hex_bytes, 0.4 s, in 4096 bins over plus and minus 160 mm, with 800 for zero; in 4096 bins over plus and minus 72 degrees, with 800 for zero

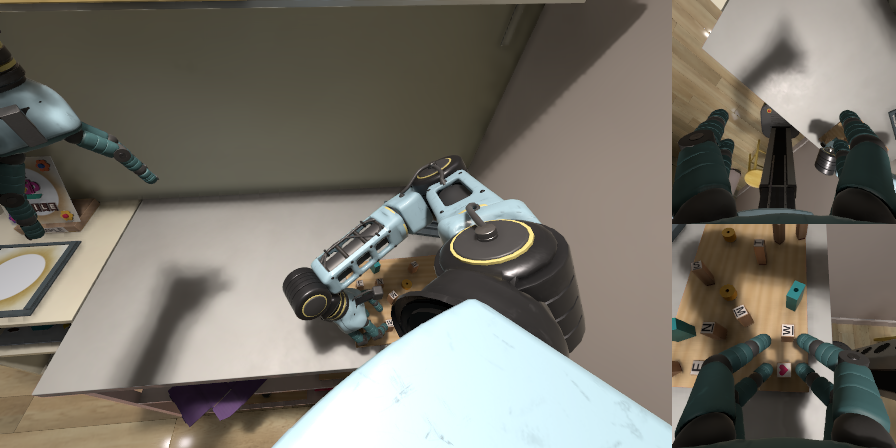R 86 593 226, 61 78 9, 15 0 -99, 26, tips 19 -21 131, 19 21 131, -19 21 131, -19 -21 131. L -318 235 255, 0 100 0, 68 0 74, 112, tips 19 66 131, 19 -66 131, -19 -66 131, -19 66 131. Base. Camera 1460, 0 76 65, 100 0 0

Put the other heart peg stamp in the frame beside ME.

7D080783B800800800E938008507ED8007A37E780079D7E68008637E6800800800800800800000800800800800800800800800800800800800800800800
